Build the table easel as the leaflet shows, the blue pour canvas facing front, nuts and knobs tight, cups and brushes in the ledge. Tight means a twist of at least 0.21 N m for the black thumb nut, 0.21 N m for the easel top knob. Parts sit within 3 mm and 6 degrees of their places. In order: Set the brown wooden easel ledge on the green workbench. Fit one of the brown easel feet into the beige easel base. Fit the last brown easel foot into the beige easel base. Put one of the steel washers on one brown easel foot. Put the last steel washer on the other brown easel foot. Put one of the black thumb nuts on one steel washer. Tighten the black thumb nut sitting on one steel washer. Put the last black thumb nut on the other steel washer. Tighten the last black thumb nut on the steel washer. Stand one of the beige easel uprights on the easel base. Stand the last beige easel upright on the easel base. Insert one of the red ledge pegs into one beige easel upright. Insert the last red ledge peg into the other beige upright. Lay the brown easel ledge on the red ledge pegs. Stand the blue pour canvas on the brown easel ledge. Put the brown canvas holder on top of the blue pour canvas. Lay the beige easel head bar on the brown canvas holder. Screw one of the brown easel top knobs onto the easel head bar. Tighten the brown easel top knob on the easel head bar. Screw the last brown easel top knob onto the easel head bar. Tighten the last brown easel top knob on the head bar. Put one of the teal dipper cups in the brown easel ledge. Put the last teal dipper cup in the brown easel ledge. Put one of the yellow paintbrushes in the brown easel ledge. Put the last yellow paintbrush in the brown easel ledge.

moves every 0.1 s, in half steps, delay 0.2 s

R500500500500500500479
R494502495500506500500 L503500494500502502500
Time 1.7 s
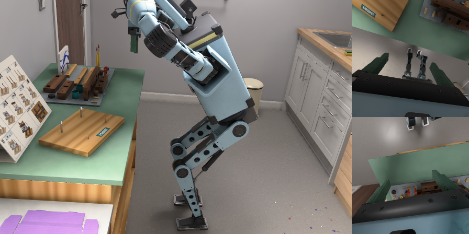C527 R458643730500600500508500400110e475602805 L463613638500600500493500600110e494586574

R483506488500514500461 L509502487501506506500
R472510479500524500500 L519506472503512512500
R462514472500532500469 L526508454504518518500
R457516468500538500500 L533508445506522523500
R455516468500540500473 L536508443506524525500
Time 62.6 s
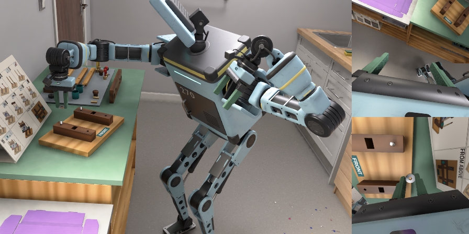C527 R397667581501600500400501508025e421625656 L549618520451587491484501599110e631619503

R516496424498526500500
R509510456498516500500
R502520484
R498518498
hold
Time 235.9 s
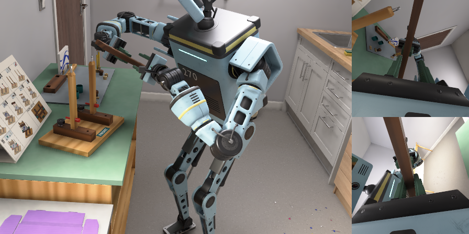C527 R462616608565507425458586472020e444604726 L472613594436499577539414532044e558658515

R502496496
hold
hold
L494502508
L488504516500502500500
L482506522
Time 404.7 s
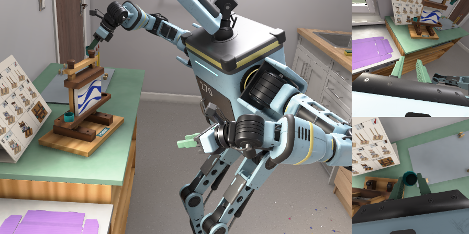C527 R414620636442581501502500600035e485598700 L517631470429549550557500582032e632614448

R549538419
R543562428500502500500
R533580442
R527590453e468508465
R523588466
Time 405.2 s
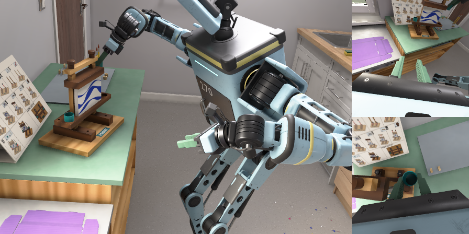C527 R429628614442581502503500600035e474592689 L518631470429549550557500582032e632615448

R518576475500500500500
R510556484
R503538493
R502518500
hold
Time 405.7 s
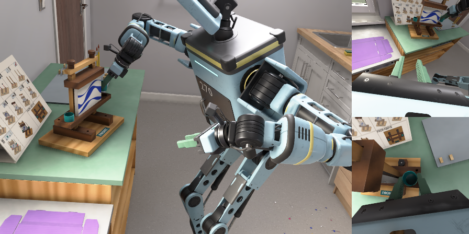C527 R434649605442581503504500600035e467596682 L517631470429550550557500582032e632615448

R500500500
hold
hold
R500504500
R500508502500500498500
R498510500
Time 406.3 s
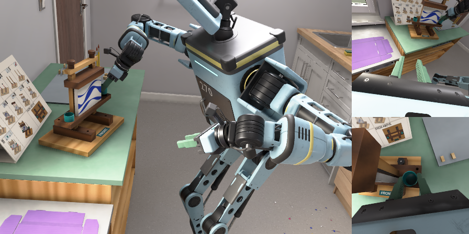C527 R434651605442581502504500600035e467597681 L517631470429549550557500582032e632615448

R498510500
hold
R500502500
hold
hold
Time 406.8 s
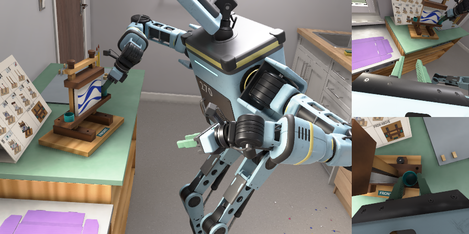C527 R434654605443582502504500600035e467598681 L517631470429549550557500582032e632615448

R500504500
R500508502500500498500
R500512502
R500512500
R500514500
R500512500
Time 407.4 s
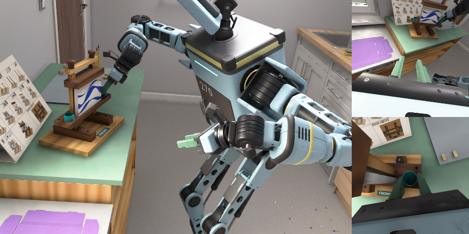C527 R434656605443582502504500600035e467599681 L517631470429549550557500582032e632615448

R500506500
hold
hold
R502502500500500500510
R502502500500500500508
R500502500
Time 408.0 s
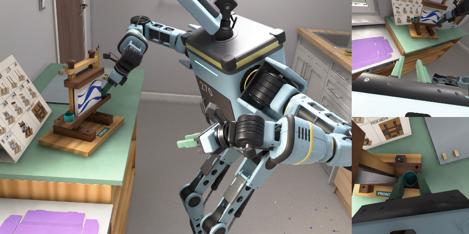C527 R434657605443582502504500600035e467600681 L517631470429549550557500582032e632615448

hold
hold
hold
R506490499
R514478500e502484500
R523464502
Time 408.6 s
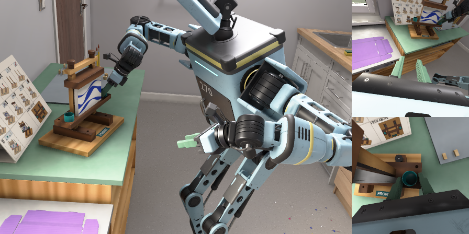C527 R434658605443582502504500600043e467600681 L517631470429549550557500582032e632615448

R524458508500502500496
R510452533500504500500
R493450558502506500495
R485448580502508502500
R481448590500510502500
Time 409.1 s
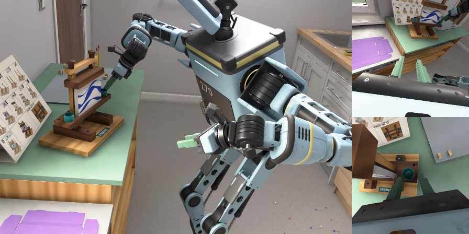C527 R438648608443582503505500600043e470596685 L517631470429549550557500582032e632615448

R478456597501510504500
R476468601503510504495
R475482604503510504500
R475492606501510504495
R475498608501510504500
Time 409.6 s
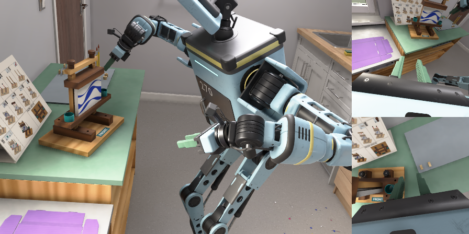C527 R432636632442581509513499599033e488601702 L518631470429549550557500582032e632615448

R475500608503510504496e569536527
R475500608503510504500e562536522
R475500608501510504500e555532515
R475498608501510504500e549524512
R475500608503510504500e542520509
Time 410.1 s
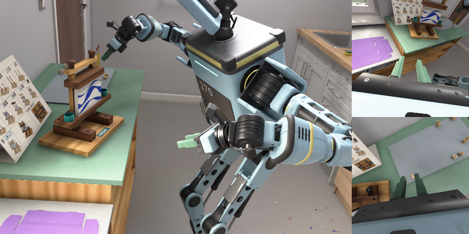C527 R425635661440579515522499597024e507611711 L518631470429549550557500582032e632615448

R475498606503508504500e531516505
R475498608501510504500e527514504
R477500607501510506500e523512502
R475498608503510506500e514508502
R475500608503510504500
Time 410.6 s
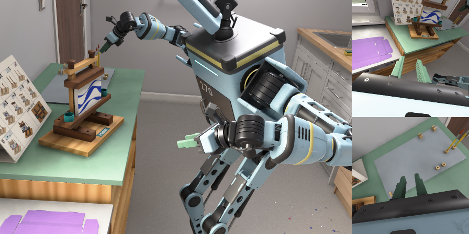C527 R418634690439577521531499595024e517616713 L517631470429549550557500582032e632615448

R475500606501510504500
R475504608501510504500
R475510608503510504500e489500498
R476524601503508506500e489502498
R478538597503508506500e489500498
